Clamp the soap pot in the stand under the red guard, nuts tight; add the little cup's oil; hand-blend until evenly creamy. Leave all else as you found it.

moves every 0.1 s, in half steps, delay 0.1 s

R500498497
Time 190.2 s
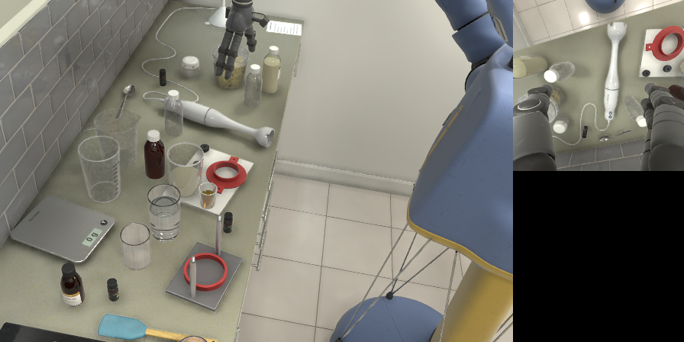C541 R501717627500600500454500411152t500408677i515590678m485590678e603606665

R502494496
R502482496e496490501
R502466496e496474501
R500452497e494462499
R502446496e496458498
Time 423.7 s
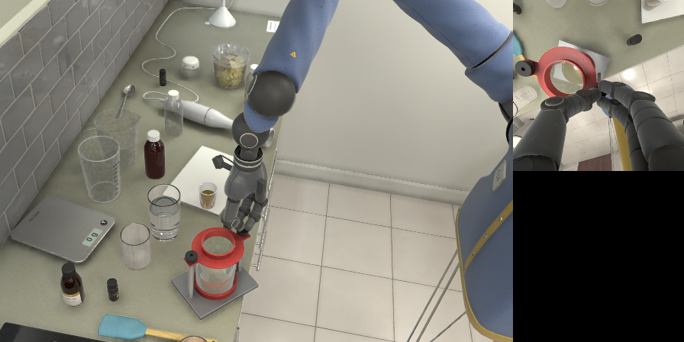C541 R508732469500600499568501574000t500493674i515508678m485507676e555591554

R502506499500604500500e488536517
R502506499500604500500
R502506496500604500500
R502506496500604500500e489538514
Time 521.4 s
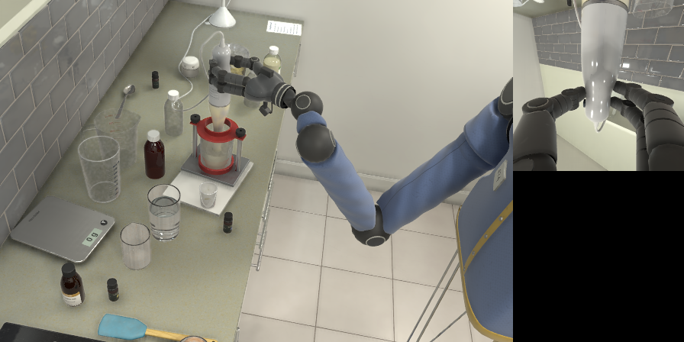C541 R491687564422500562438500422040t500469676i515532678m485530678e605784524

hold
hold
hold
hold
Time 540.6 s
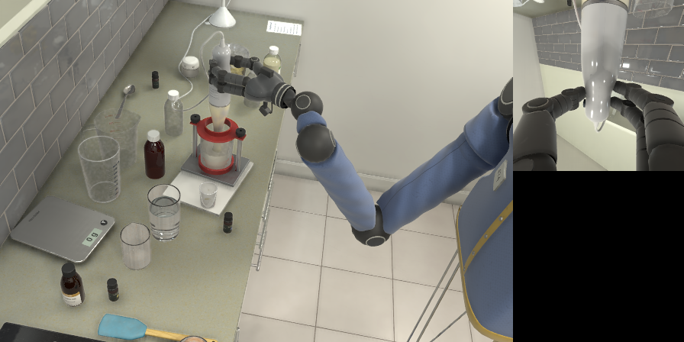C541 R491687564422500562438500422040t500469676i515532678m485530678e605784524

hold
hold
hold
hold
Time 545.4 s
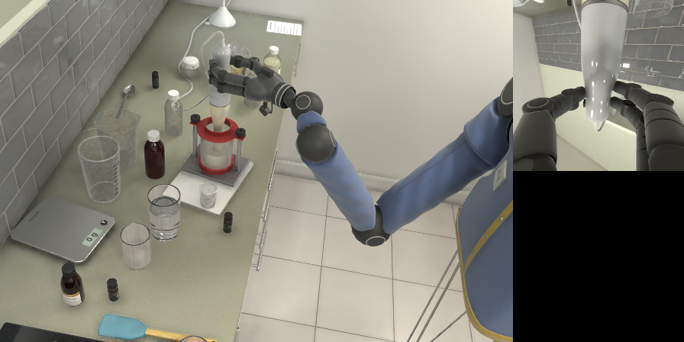C541 R491687564422500562438500422040t500469676i515532678m485530678e605784524

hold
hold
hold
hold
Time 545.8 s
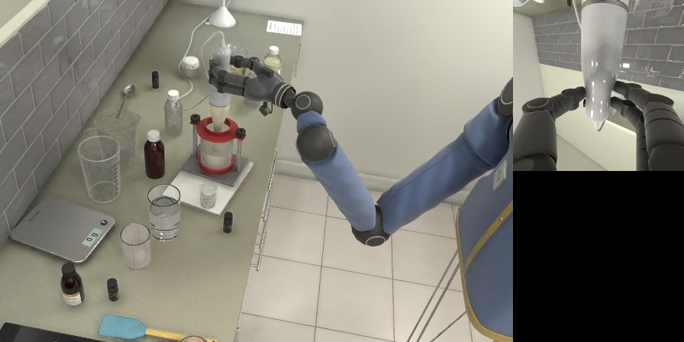C541 R491687564422500562438500422040t500469676i515532678m485530678e605784524

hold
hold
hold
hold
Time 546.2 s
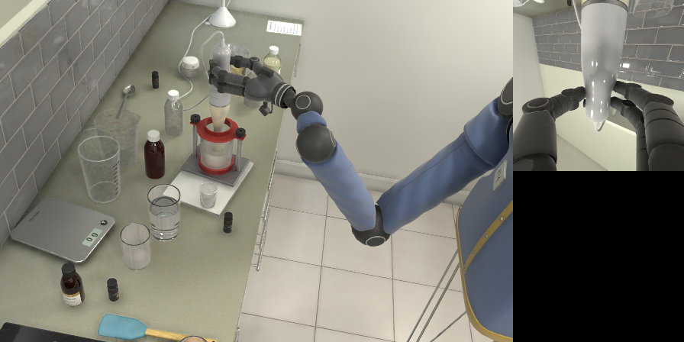C541 R491687564422500562438500422040t500469676i515532678m485530678e605784524

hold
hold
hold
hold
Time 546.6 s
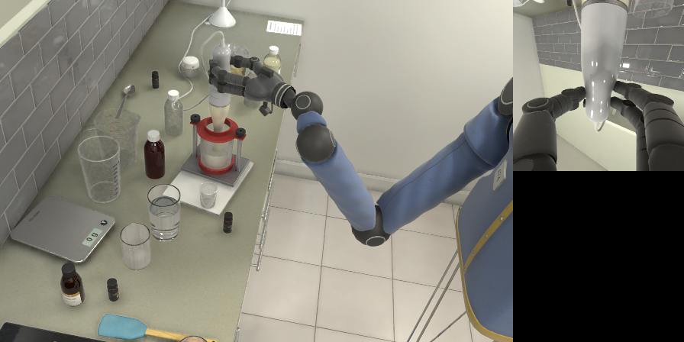C541 R491687564422500562438500422040t500469676i515532678m485530678e605784524

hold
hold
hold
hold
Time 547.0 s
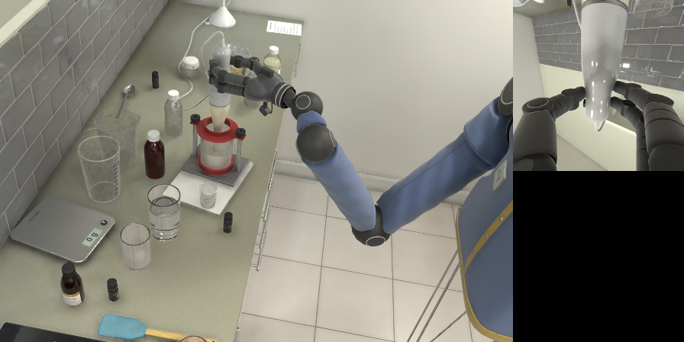C541 R491687564422500562438500422040t500469676i515532678m485530678e605784524

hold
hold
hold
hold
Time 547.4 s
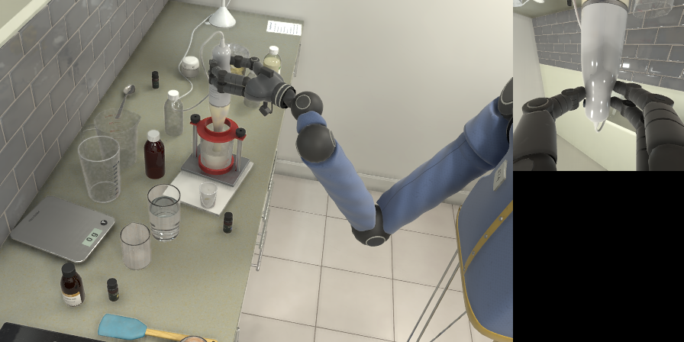C541 R491687564422500562438500422040t500469676i515532678m485530678e605784524

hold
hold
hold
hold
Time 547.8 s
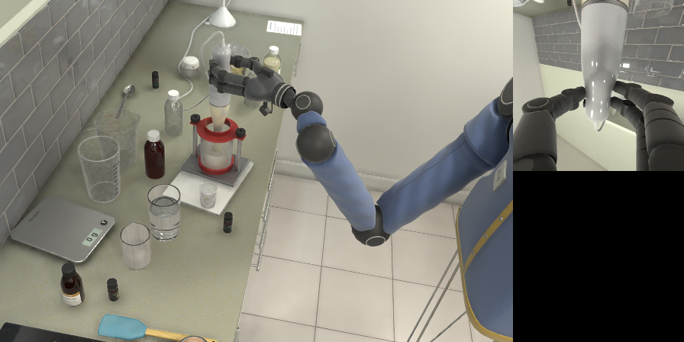C541 R491687564422500562438500422040t500469676i515532678m485530678e605784524

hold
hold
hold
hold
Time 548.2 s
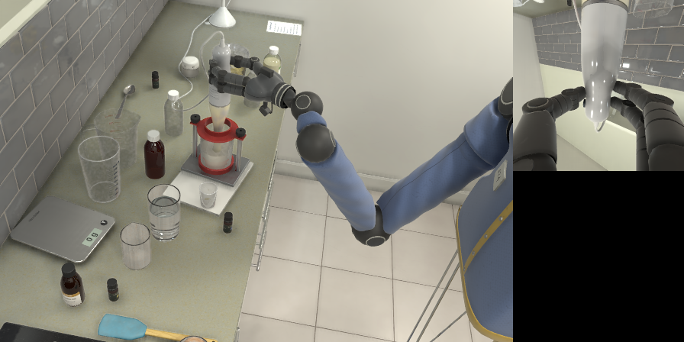C541 R491687564422500562438500422040t500469676i515532678m485530678e605784524

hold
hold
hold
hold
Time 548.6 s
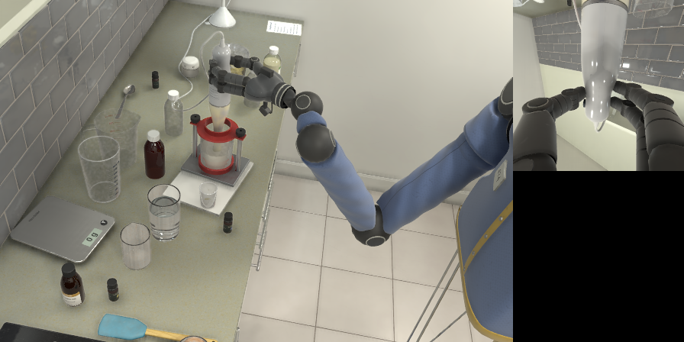C541 R491687564422500562438500422040t500469676i515532678m485530678e605784524

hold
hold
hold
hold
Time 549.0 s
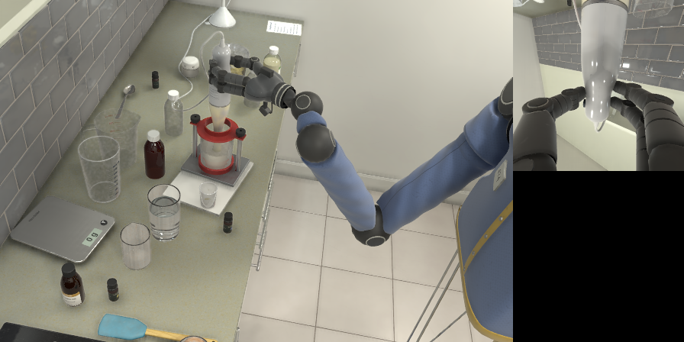C541 R491687564422500562438500422040t500469676i515532678m485530678e605784524

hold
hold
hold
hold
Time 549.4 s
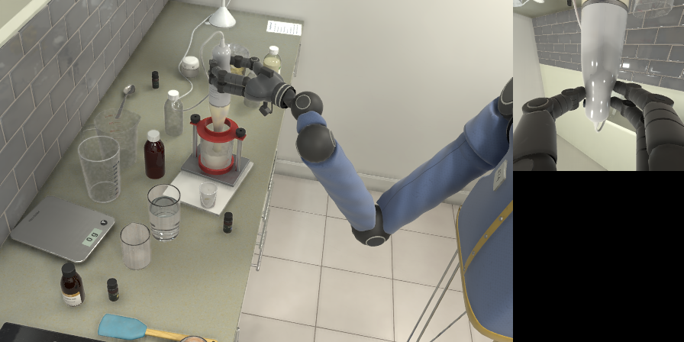C541 R491687564422500562438500422040t500469676i515532678m485530678e605784524

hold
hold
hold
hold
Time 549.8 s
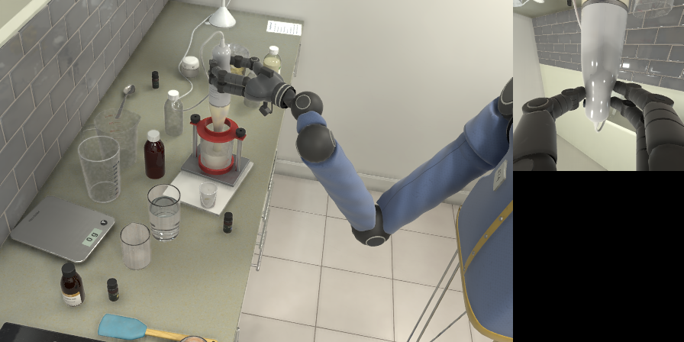C541 R491687564422500562438500422040t500469676i515532678m485530678e605784524

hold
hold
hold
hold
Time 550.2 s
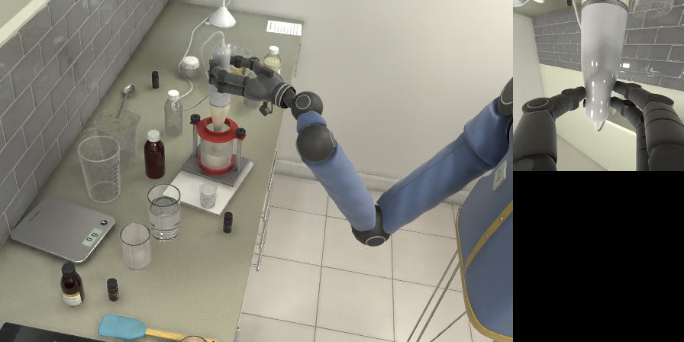C541 R491687564422500562438500422040t500469676i515532678m485530678e605784524

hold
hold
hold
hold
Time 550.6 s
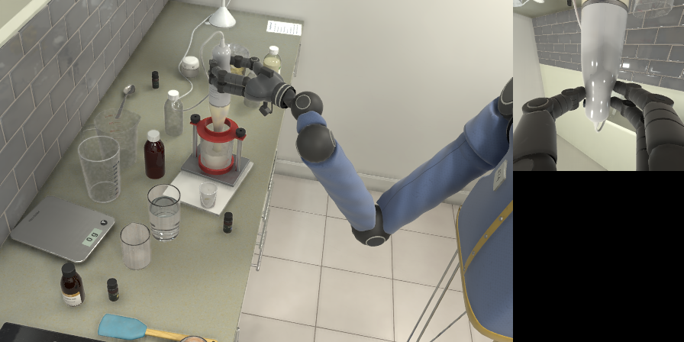C541 R491687564422500562438500422040t500469676i515532678m485530678e605784524

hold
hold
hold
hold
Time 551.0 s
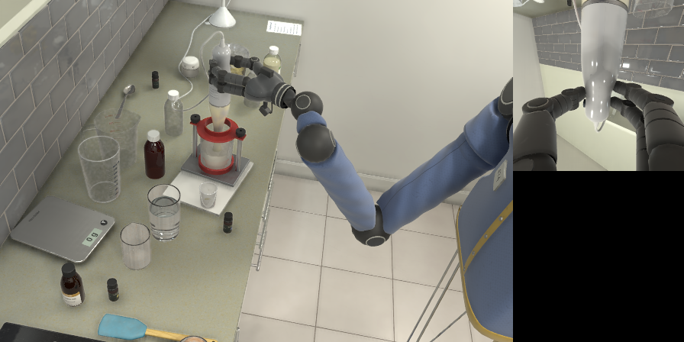C541 R491687564422500562438500422040t500469676i515532678m485530678e605784524

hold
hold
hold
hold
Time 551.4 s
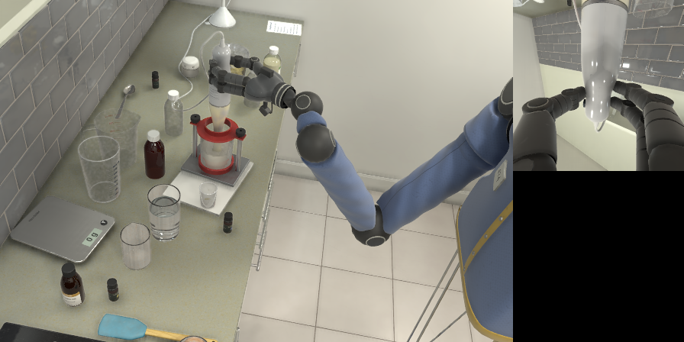C541 R491687564422500562438500422040t500469676i515532678m485530678e605784524

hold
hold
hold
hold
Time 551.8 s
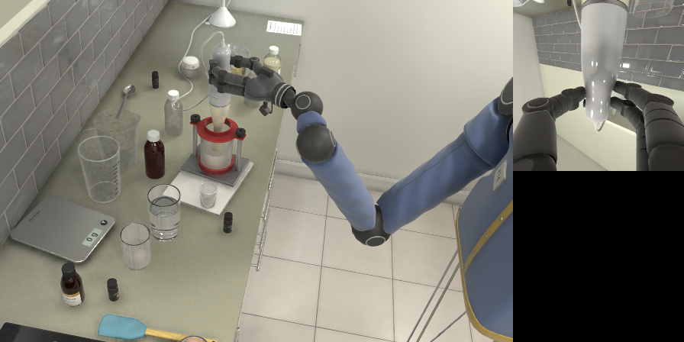C541 R491687564422500562438500422040t500469676i515532678m485530678e605784524

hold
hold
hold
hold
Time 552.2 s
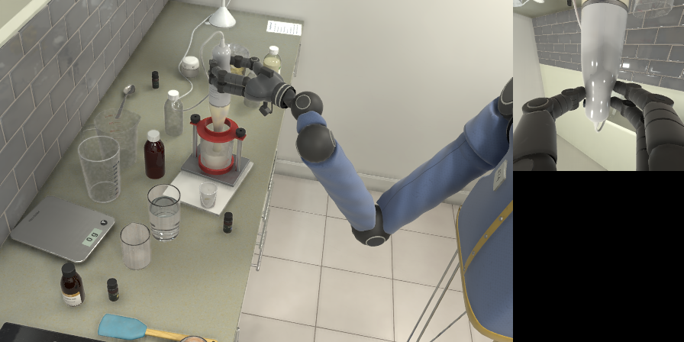C541 R491687564422500562438500422040t500469676i515532678m485530678e605784524

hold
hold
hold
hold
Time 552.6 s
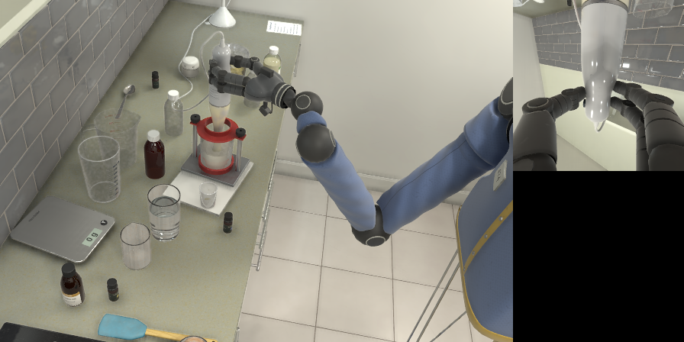C541 R491687564422500562438500422040t500469676i515532678m485530678e605784524

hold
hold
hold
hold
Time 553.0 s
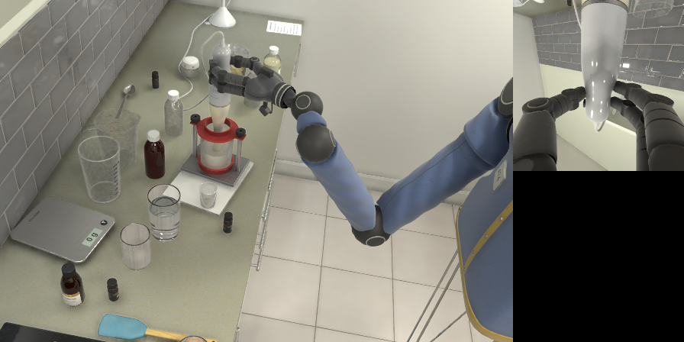C541 R491687564422500562438500422040t500469676i515532678m485530678e605784524

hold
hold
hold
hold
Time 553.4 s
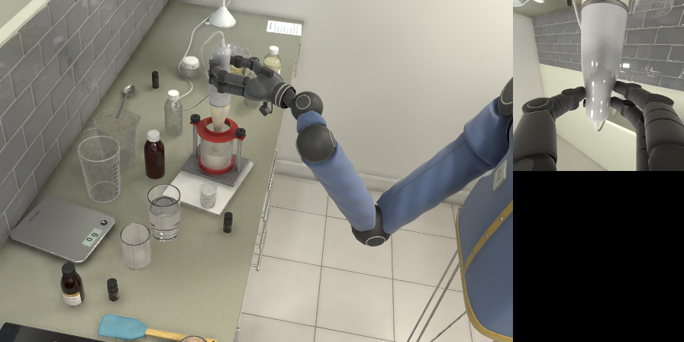C541 R491687564422500562438500422040t500469676i515532678m485530678e605784524

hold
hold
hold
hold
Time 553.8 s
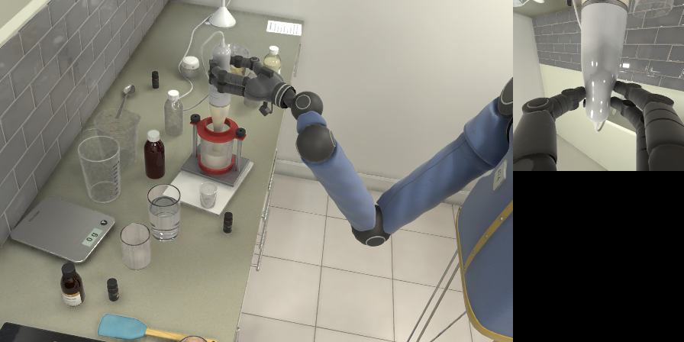C541 R491687564422500562438500422040t500469676i515532678m485530678e605784524

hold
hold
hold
Rt500520494
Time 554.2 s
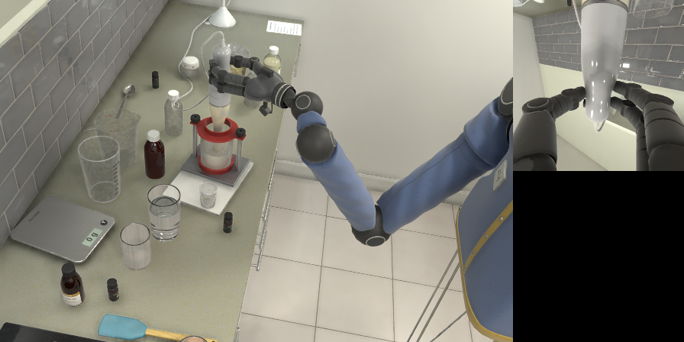C541 R491687564422500562438500422040t500469676i515532678m485530678e605784524

hold
hold
hold
hold
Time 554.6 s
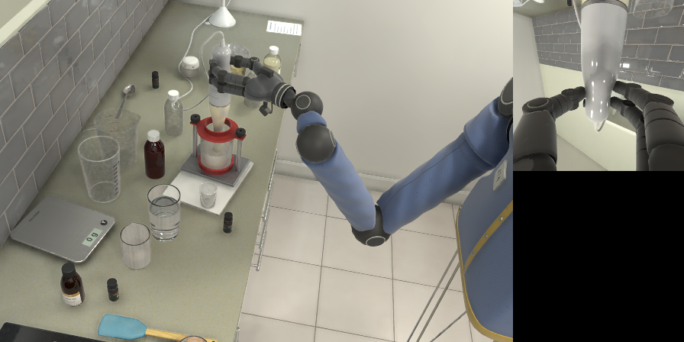C541 R491687564422500563437500422040t500468676i515532678m485530677e605784524

hold
hold
hold
hold
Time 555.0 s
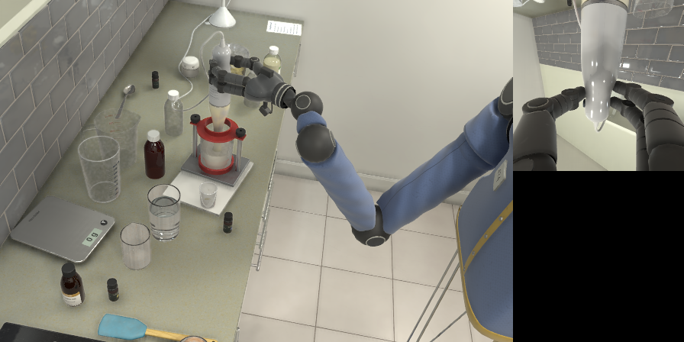C541 R491687564422500563437500422040t500468676i515532678m485530677e605784524

hold
hold
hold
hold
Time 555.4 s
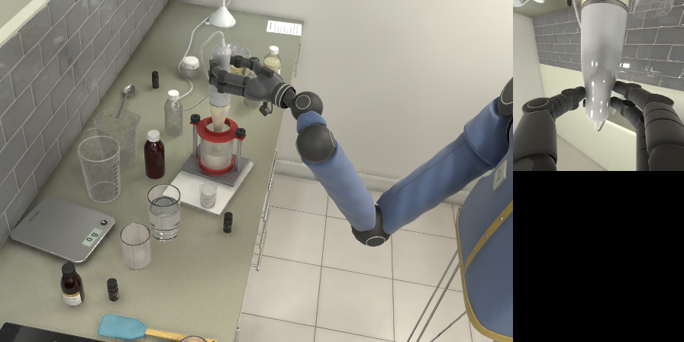C541 R491687564422500563437500422040t500468676i515532678m485530677e605784524

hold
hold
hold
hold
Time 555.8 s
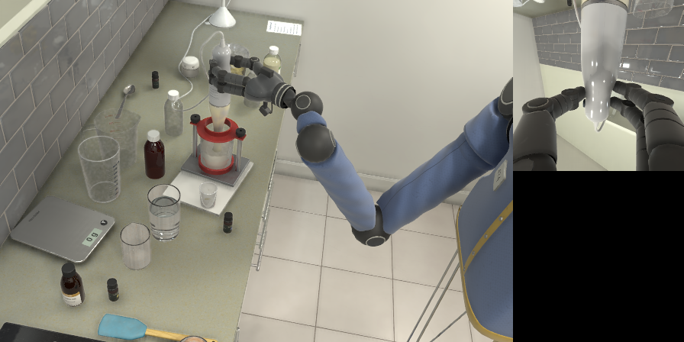C541 R491687564422500563437500422040t500468676i515532678m485530677e605784524

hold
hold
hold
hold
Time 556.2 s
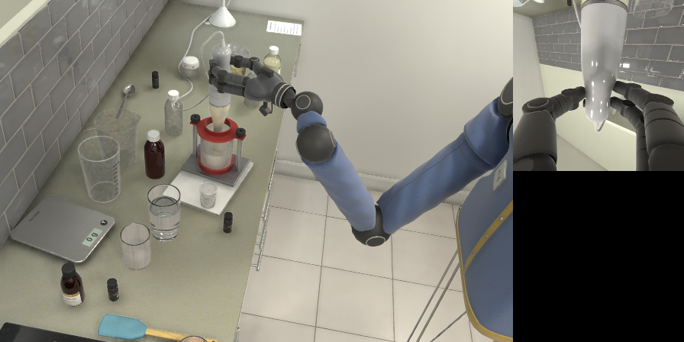C541 R491687564422500563437500422040t500468676i515532678m485530677e605784524

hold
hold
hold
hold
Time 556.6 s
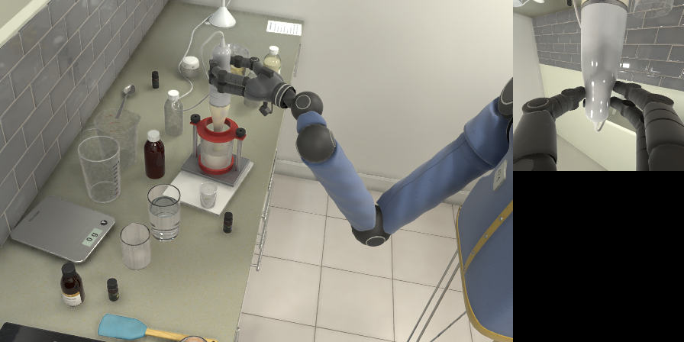C541 R491687564422500563437500422040t500468676i515532678m485530677e605784524

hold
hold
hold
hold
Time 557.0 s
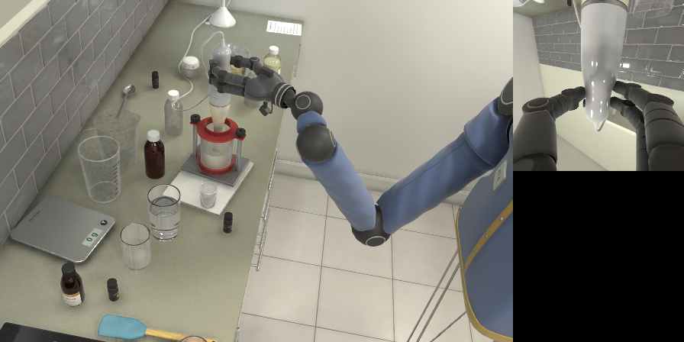C541 R491687564422500563437500422040t500468676i515532678m485530677e605784524

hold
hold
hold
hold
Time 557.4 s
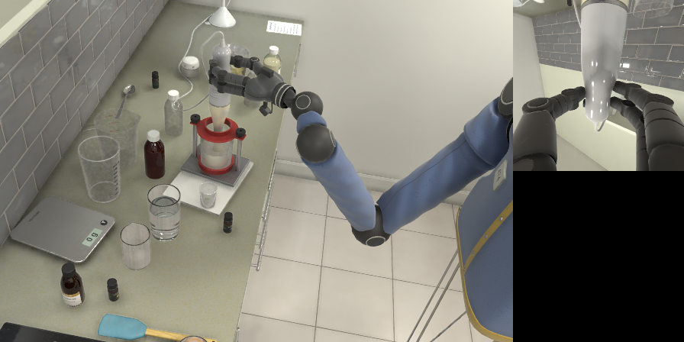C541 R491687564422500563437500422040t500468676i515532678m485530677e605784524

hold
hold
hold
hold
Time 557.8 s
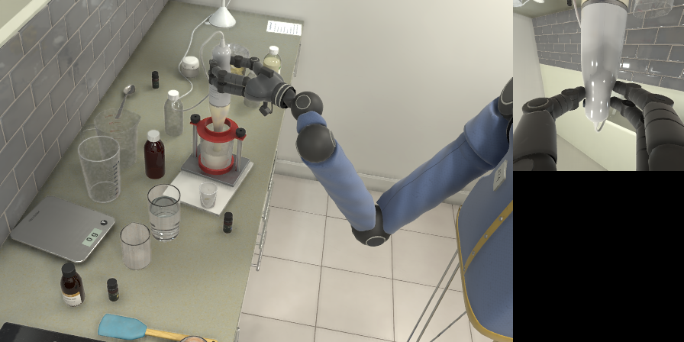C541 R491687564422500563437500422040t500468676i515532678m485530677e605784524

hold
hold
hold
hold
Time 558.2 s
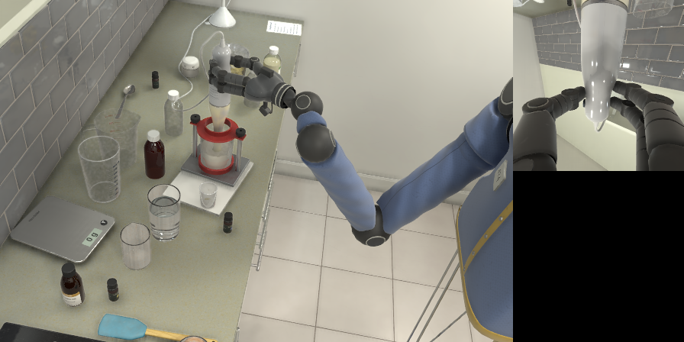C541 R491687564422500563437500422040t500468676i515532678m485530677e605784524

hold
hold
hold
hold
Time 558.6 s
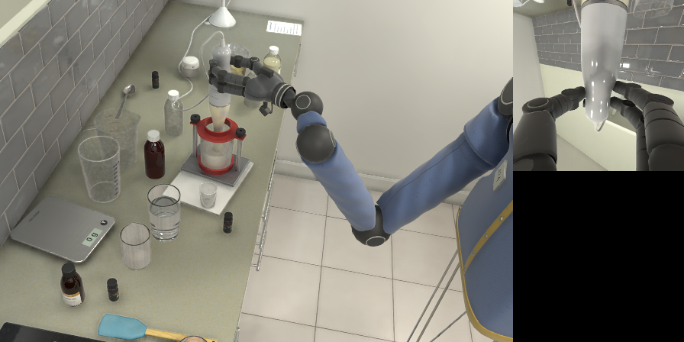C541 R491687564422500563437500422040t500468676i515532678m485530677e605784524

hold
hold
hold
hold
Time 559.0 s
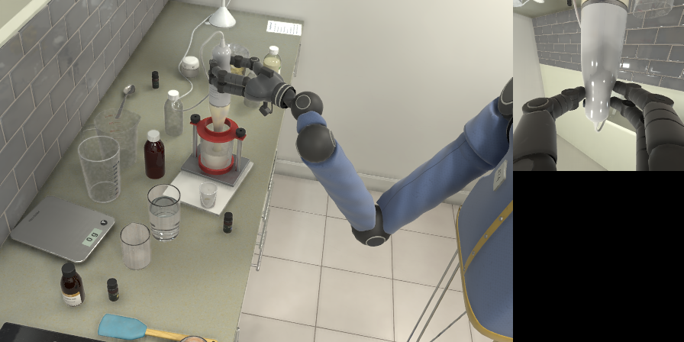C541 R491687564422500563437500422040t500468676i515532678m485530677e605784524

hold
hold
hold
Rt500514496i500487496m500487496
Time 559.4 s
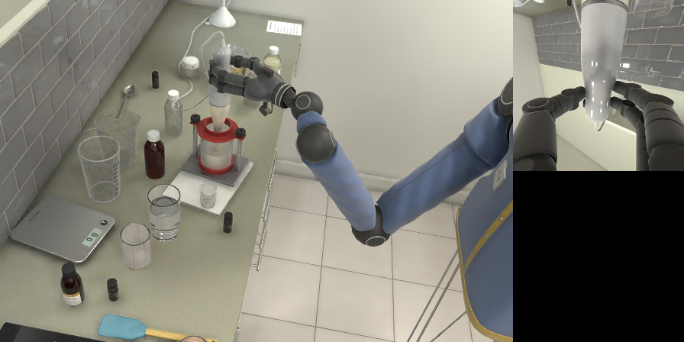C541 R491687564422500563437500422040t500468676i515532678m485530677e605784524

Rt500503499i500497499m500497499
Rt500499500i500501500m500501500
Rt500498500i500502500m500502500
Rt500498500i500503500m500503500
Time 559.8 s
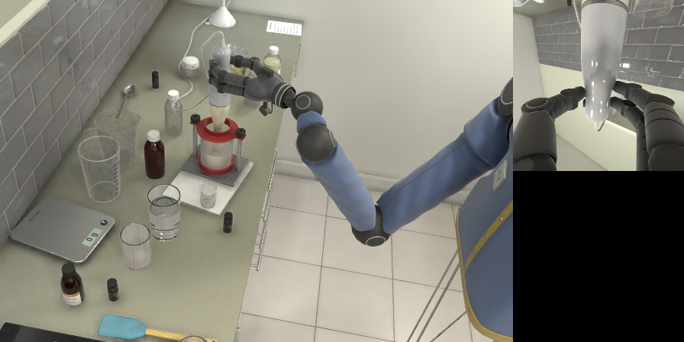C541 R491687564422500563437500422044t500466677i515533678m485531678e605784524

Rt500496500i500505500m500505500
Rt500492500i500509500m500510500
Rt500492500i500506500m500507500
Rt500495500i500503500
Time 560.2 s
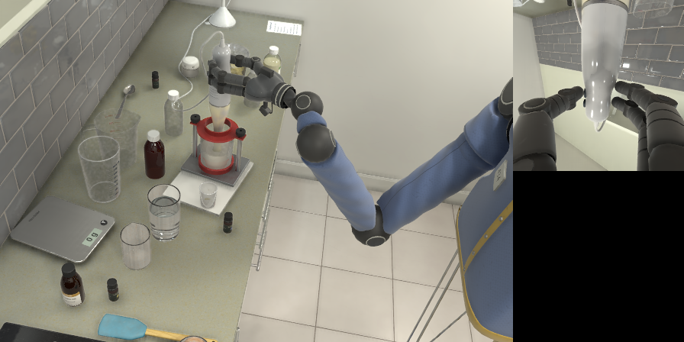C541 R491687564422500563437500422054t500461677i515539678m485537678e605784524

Rt500499500
R502496499500498500500t500495500i500505500m500506500
R502496499500490500500t500493500i500508500m500509500
R503496500501482502500t500493500
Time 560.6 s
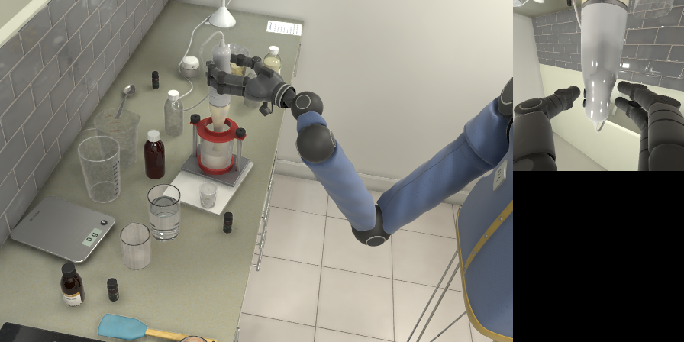C541 R491687564422501562438500422063t500456677i515542678m485542678e605784524

R504496502501474502500e571510594
R505494503500470500500e593508612
R506494501500470500500e602500626
R506496498501474502500e602490636
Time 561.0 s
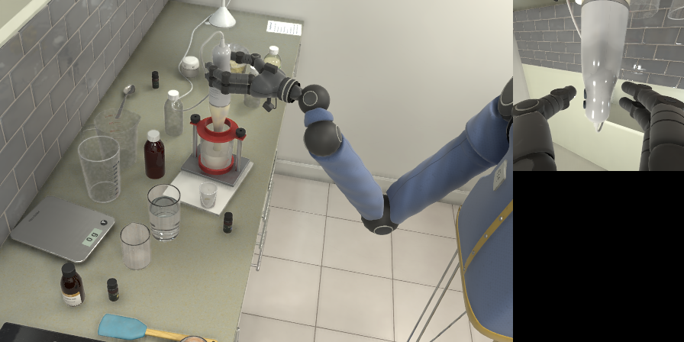C541 R491687565413500549451500413077t500450677i515549678m485549678e616786540

R505496496501476502500e598478634
R503496495501478502500e596464638
R502498496501476502500e593448651
R503502497500474500500
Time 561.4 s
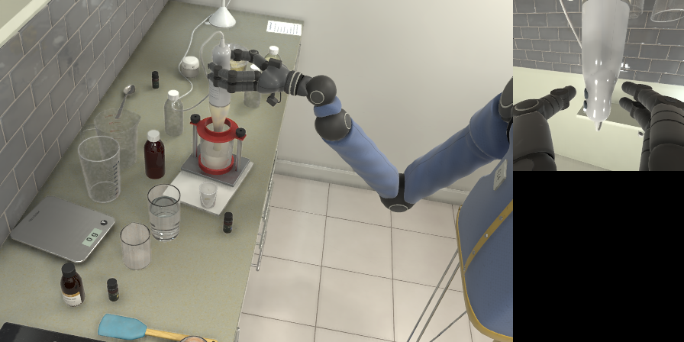C541 R491686565406500535465500406077t500449677i515549678m485549678e633783563

R504502499500474500500
R502504499502470499500e572424624
R502506499502462499500e570422613
R503512500502458499500
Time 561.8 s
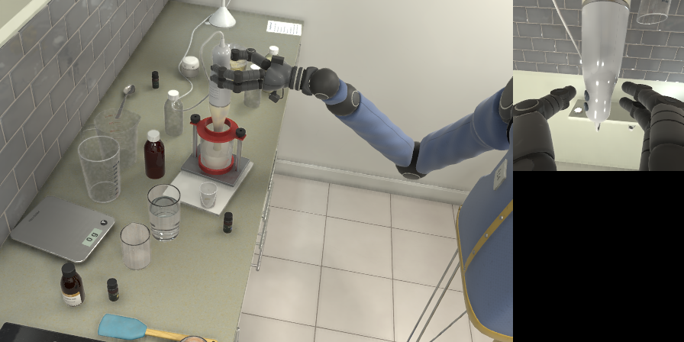C541 R491687566402500519481500402077t500449677i515549678m485549678e648771588

R503514503500458497500
R500516503500458497500
R501516502499458498500
R501520502500458500500
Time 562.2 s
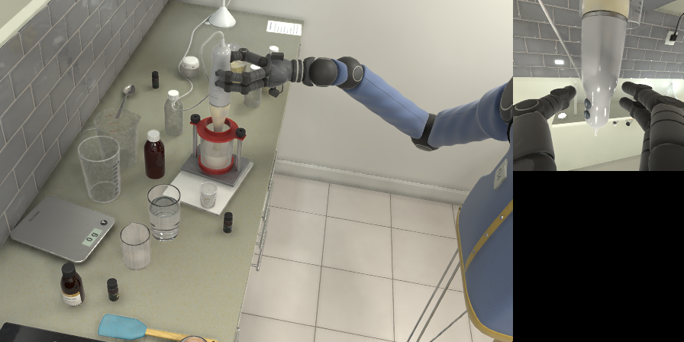C541 R491690566400500491509501400077t500449677i515549678m485550678e659756606

R501522502500460500500
R500522503500460500500
R500520503500460500500
R500520503500460500500
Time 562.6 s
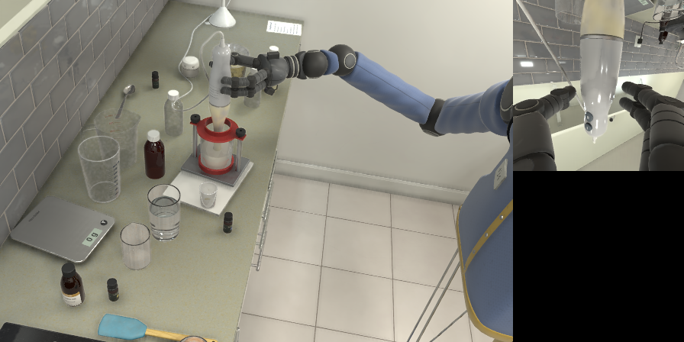C541 R491695566407500463537500407077t500449677i515549678m485550678e665748614

R500520503502460499500
R497522503502460499500
R497520503500462500500
R498522501500462500500
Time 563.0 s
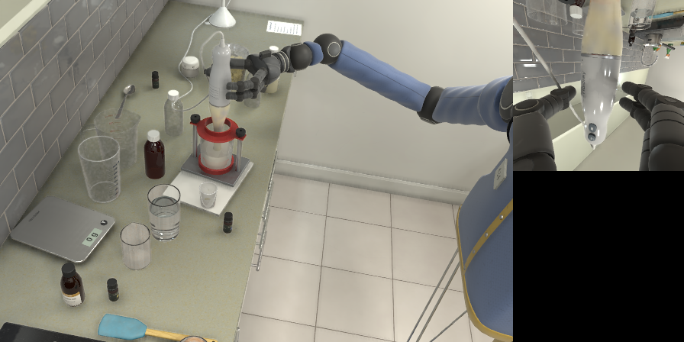C541 R491700566421500439561500421077t500449677i515549678m485550678e661740620

R498520501500462500500
R497520503502462499500
R497520500502462499500
R497516500502466499500
